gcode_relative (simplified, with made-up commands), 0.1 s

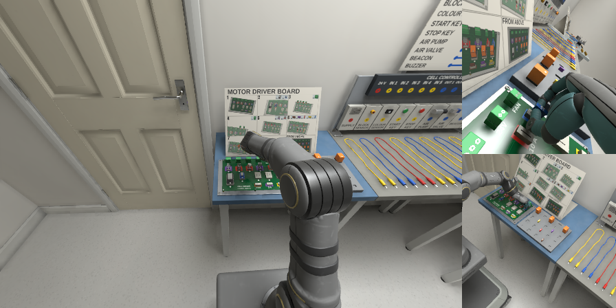R 520 -74 29, 20 -14 -97, -1 -99 14, 0, tips 15 33 90, 16 45 91, 6 37 53. Base. Camera 23 154 549, 74 -5 -67, -6 -100 0

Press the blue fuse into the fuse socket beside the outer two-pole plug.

G91 G1 X0.0 Y0.0 Z0.0 A0.0 B0.0 C0.0 S0.1
